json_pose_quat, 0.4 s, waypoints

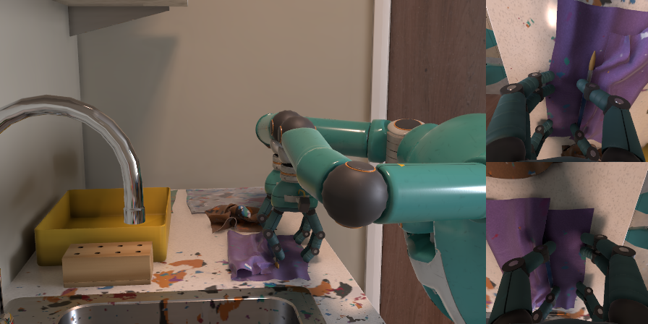R 415 -61 18, 2 0 -100, -100 0 -2, 37, tips 0 -26 145, 12 28 146, -12 28 146. L 420 49 18, 3 0 -100, 100 -1 3, 33, tips 0 24 146, 12 -27 147, -12 -27 147. Base. Camera 637 1159 412, -11 -98 -18, -99 11 -1
{"right": {"position": [0.415, -0.061, 0.018], "rotation": [0.007, -0.707, 0.707, -0.005], "gripper": 0.037, "thumb": [0.000, -0.026, 0.145], "index": [0.012, 0.028, 0.146], "middle": [-0.012, 0.028, 0.146]}, "left": {"position": [0.420, 0.049, 0.018], "rotation": [0.012, 0.709, 0.705, 0.010], "gripper": 0.033, "thumb": [0.000, 0.024, 0.146], "index": [0.012, -0.027, 0.147], "middle": [-0.012, -0.027, 0.147]}, "base": [0.000, 0.000, 0.000]}

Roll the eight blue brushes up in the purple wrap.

{"right": {"position": [0.420, -0.062, 0.016], "rotation": [0.004, -0.707, 0.707, -0.002], "gripper": 0.053, "thumb": [0.000, -0.033, 0.145], "index": [0.012, 0.039, 0.147], "middle": [-0.012, 0.039, 0.147]}, "left": {"position": [0.425, 0.049, 0.017], "rotation": [0.012, 0.710, 0.704, 0.011], "gripper": 0.048, "thumb": [0.000, 0.031, 0.146], "index": [0.012, -0.035, 0.147], "middle": [-0.012, -0.036, 0.147]}}
